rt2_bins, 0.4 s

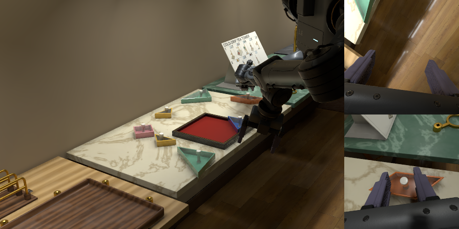R 101 -781 86, -28 -75 -60, -94 35 0, 44. L 281 133 199, 15 -35 -93, -92 30 -26, 94. Base. Camera 591 1323 770, -4 -93 -36, -100 6 -4

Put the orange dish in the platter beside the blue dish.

0 125 121 113 128 128 128 136 128 128 128 128 128 128 0 128 128 128
